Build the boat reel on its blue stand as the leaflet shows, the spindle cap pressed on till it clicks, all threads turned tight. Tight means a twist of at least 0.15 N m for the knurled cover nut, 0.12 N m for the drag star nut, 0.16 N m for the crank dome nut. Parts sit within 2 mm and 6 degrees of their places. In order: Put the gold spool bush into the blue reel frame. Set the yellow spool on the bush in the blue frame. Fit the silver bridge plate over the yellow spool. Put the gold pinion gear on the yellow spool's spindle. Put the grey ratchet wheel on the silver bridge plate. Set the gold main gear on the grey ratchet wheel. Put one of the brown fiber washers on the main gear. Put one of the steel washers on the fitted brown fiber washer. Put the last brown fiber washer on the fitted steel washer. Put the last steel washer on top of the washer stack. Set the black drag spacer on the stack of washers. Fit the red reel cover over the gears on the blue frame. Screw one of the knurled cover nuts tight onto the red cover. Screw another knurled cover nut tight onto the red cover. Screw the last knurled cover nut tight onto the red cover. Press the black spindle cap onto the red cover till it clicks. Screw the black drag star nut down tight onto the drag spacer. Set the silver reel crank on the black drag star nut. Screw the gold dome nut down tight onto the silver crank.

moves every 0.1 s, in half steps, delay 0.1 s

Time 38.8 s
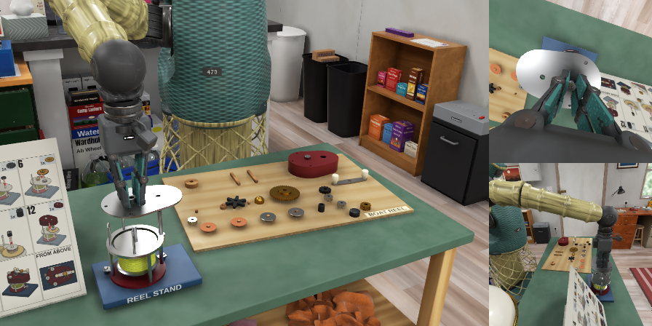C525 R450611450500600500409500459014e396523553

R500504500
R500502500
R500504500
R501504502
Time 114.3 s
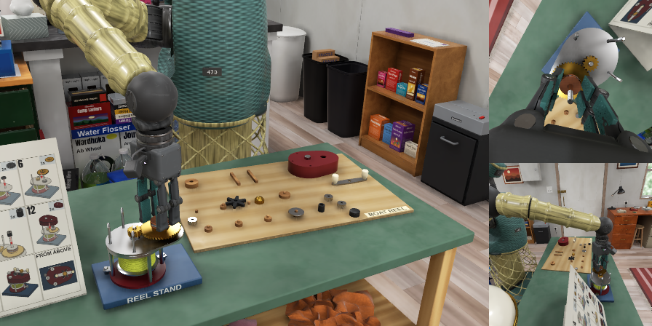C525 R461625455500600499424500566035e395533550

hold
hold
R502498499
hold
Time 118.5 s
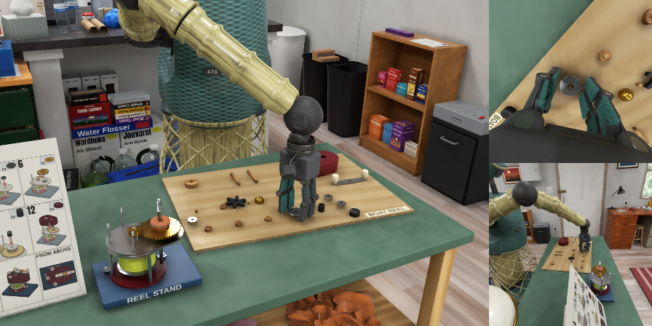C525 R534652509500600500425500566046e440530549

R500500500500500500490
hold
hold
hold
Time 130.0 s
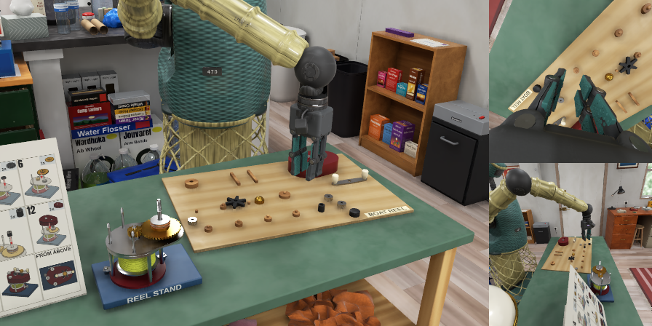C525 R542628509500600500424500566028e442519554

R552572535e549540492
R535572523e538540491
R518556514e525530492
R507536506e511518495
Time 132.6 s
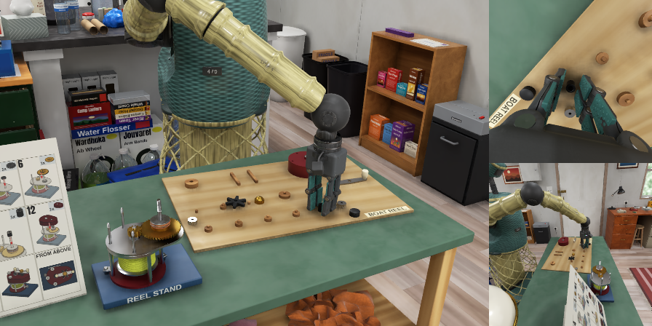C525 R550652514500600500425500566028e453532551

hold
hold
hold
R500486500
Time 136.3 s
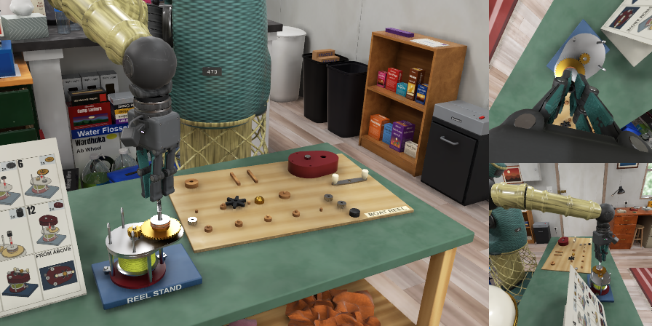C525 R461610455500600500424500566010e395526552

R501506502
R501504502
R500504500
R500504500
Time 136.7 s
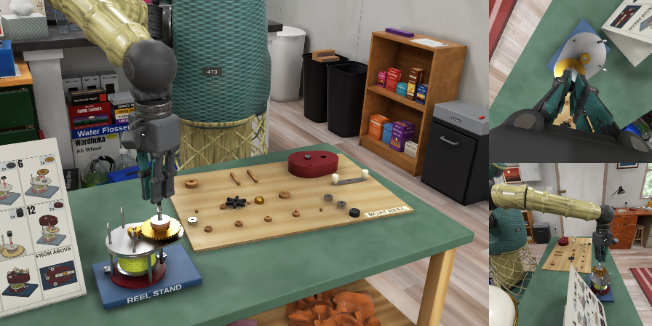C525 R461612455500600500424500565010e395527552

R502504499
R502504499
R500504500
R501508502
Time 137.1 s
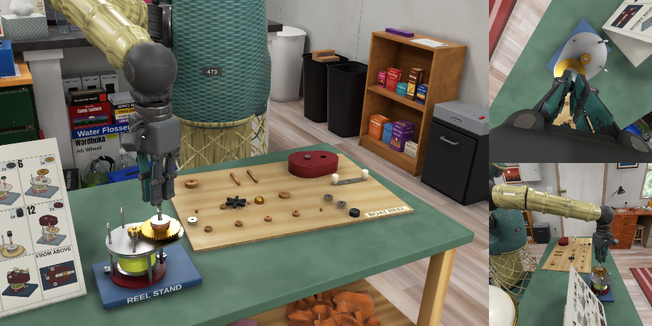C525 R461613455500600500424500565010e395527551

R501510502
R500510500
R500510500
R500510500
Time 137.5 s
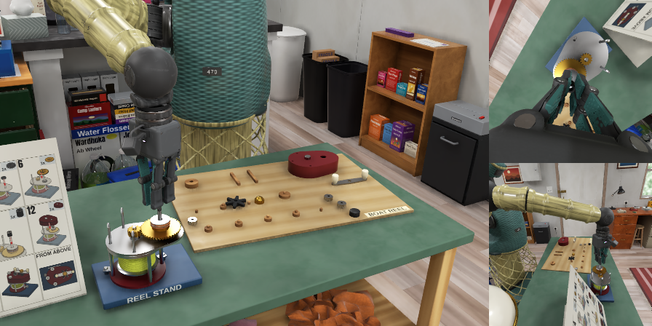C525 R461615455500600500424500565010e395528551

R501510502
R501510502
R500510500
R500510500
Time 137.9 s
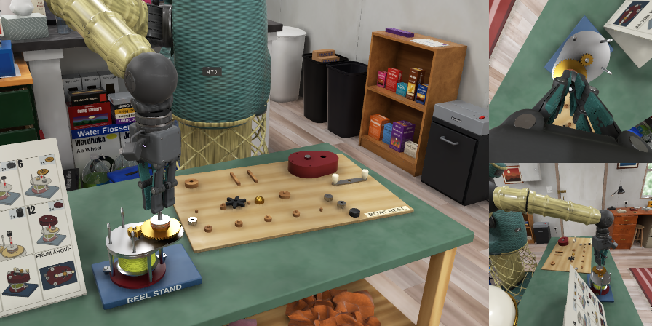C525 R461617455500600500424500565010e395528551

R502512499
R503512501
R501510502
R500510500
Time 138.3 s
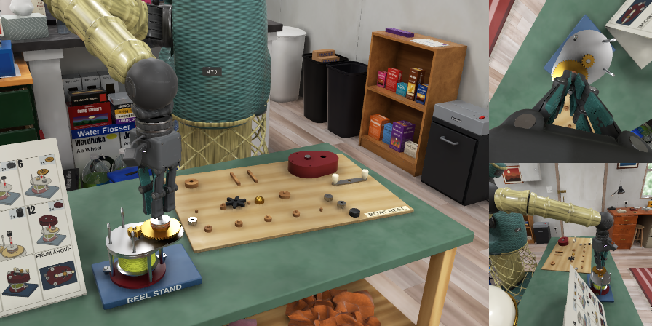C525 R461620455500600500424500565010e395529550

R500510500e496510497
R500512500e495510498
R500508500e497504499
hold
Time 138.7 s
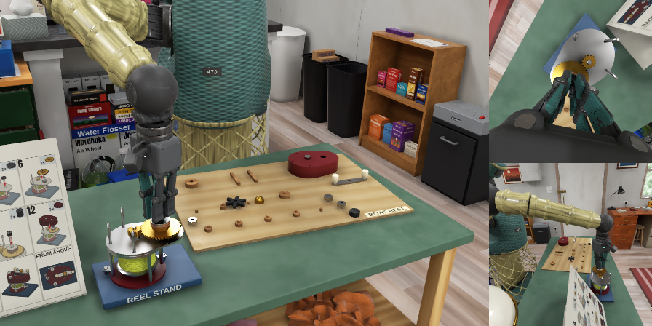C525 R461622455500600500424500565010e395531550

R501498502498500501510
R501500502498500501508
R500498500500500500500
hold
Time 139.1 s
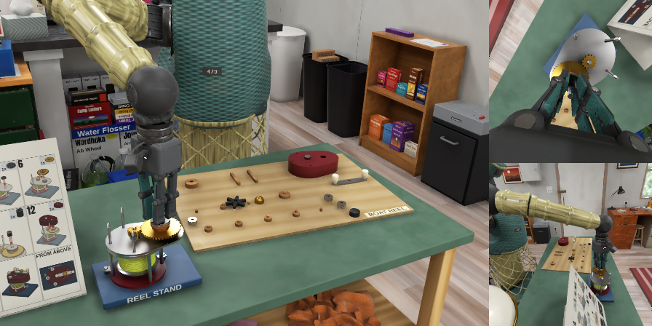C525 R461622455499600499424500565018e395531550

hold
hold
R501488502
R501472502
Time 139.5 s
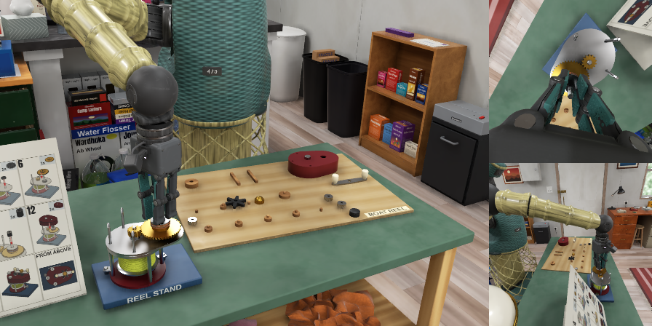C525 R461622455499600499424500565018e395530550

R501444502e499480507
R504424505500496500500e497472512
R517416521500490500500e496458520
R531420543500484500503e495450522
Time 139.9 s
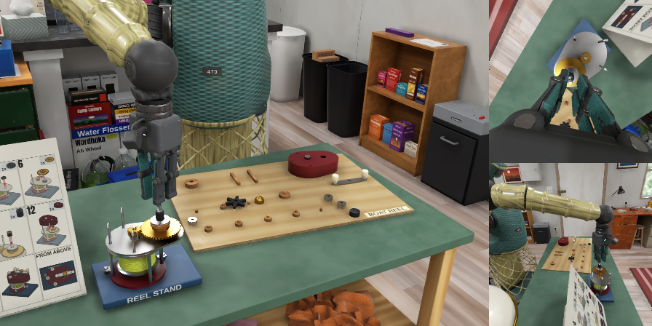C525 R463607457500600499422500563018e394524553

R547440566501480502500e494452525
R557464579501480502500e495458522
R562486584502480499500e498466519
R563496585502480499500e501472515
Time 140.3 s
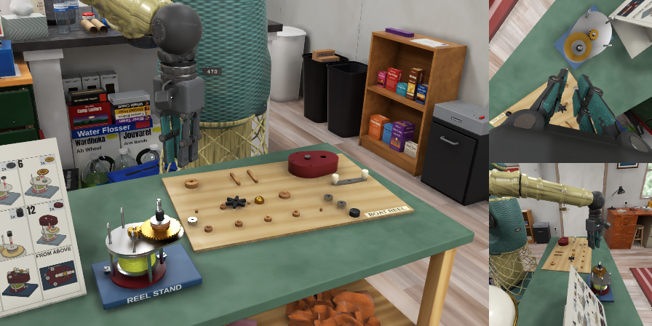C525 R473598470499600498415500552021e393516557

R562504588502480499500e503478512
R563510587502482499500e509480509
R563514587502482499503e512484506
R563518587502480499500e517488503
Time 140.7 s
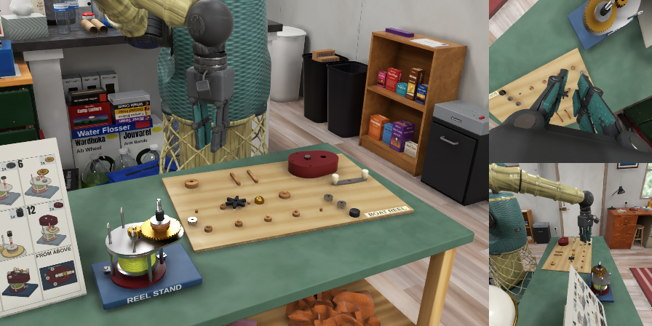C525 R486600488499600499408500540021e394510560

R563518587502480499500e521488503
R563518587500480500500e525490501
R563518585500480500500e529490500
R563520585502480499500e532492498
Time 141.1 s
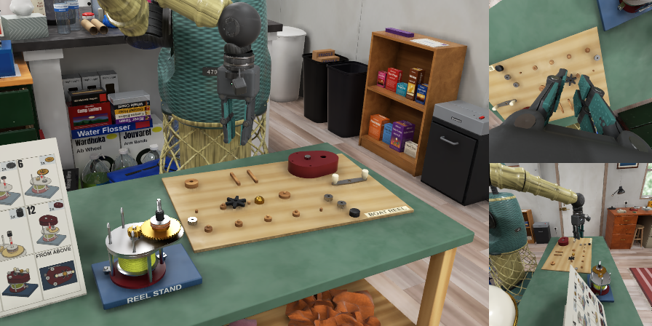C525 R500603507499600498403500525024e399507561

R563520587502480499503e537494498
R561520586502482499500e539496497
R563518585502482499500e543494497
R562518584502480499500e547494497
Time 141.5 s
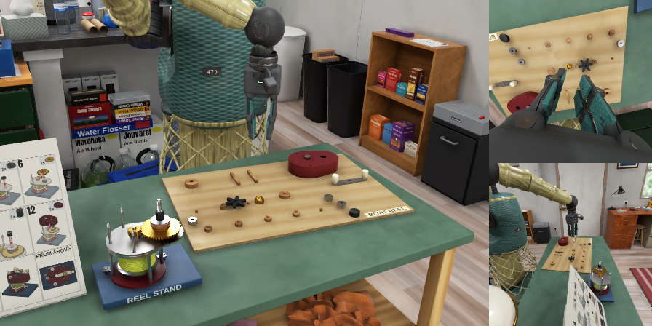C525 R515608527500600499400500510027e409505561

R563520585500480500500e552498498
R563522585500480500500e555500498
R560526584502480499503e558504497
R560528584502480499500e561504498
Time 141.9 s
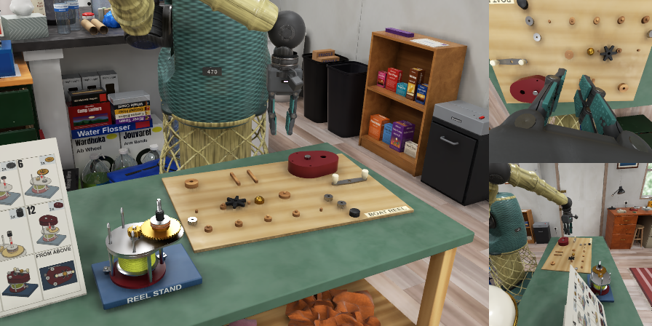C525 R527612543500600499400499496027e418504560

R559536583502482499500e565508498
R557542579500482500500e569514496
R556550575500480500500
R550558569502480499500
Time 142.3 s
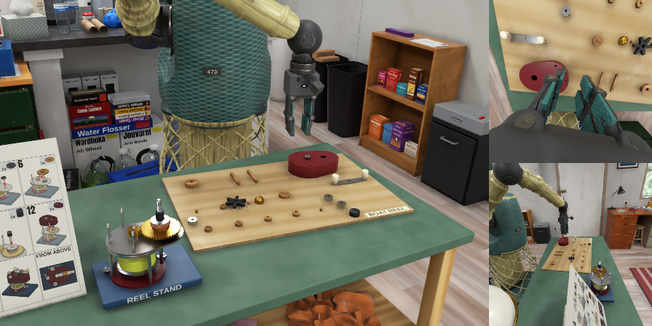C525 R542622563499600499402499480030e437506560

R538566553502482499503e560532491
R526570536501484497503e548538488
R514556520501488497500e531530490
R506534508500494500500e516520492
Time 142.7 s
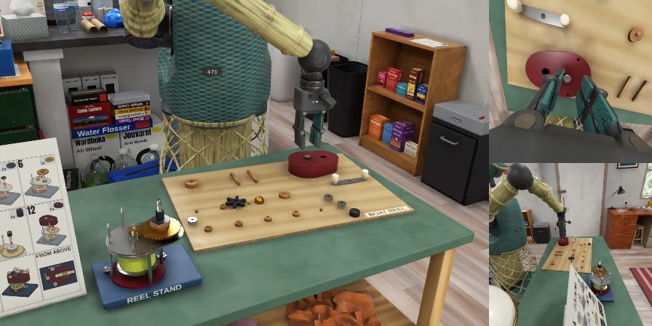C525 R548635571500600500405500470033e446512558

R501516502
hold
hold
hold
R501506502
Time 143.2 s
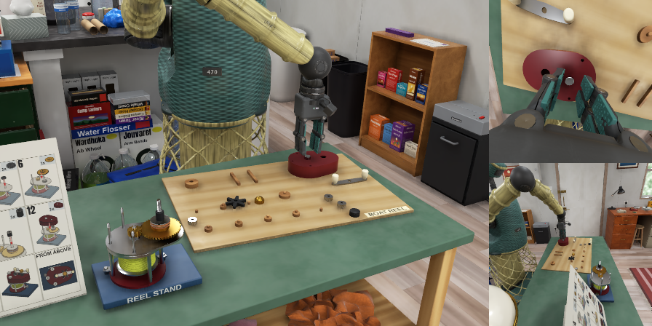C525 R548638572500600499405500468033e449514557

R503514501
R503524501500498500500
R503526501
R502520499
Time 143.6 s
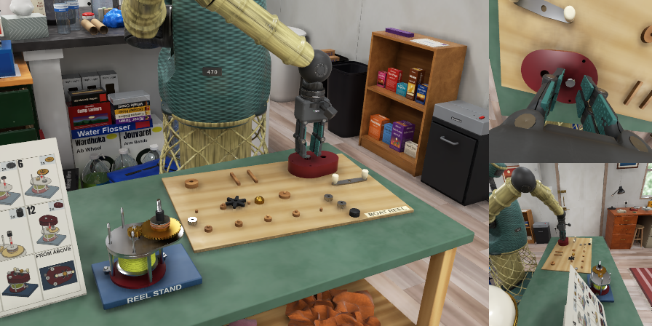C525 R549642572500600500405499467033e451516557

R502512499
R500506500
hold
R500500500500500500467
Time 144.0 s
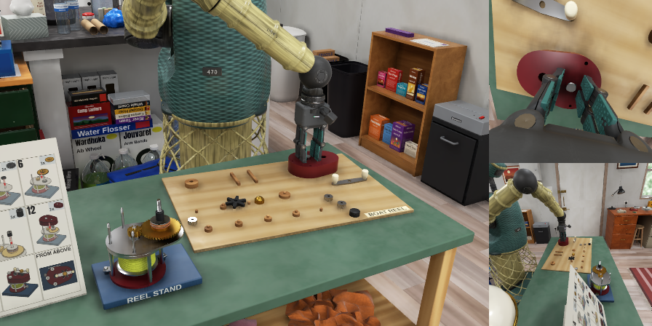C525 R549644572500600499405500467033e452517557

hold
hold
hold
hold
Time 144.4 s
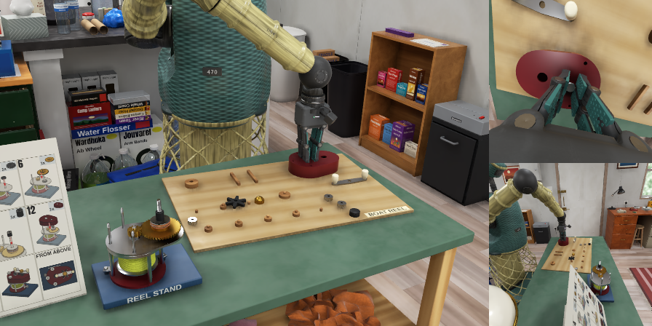C525 R549644572500600500405500467015e452517557

hold
R498488501e489500496
R498472501
R499446498
R497424495e468466511
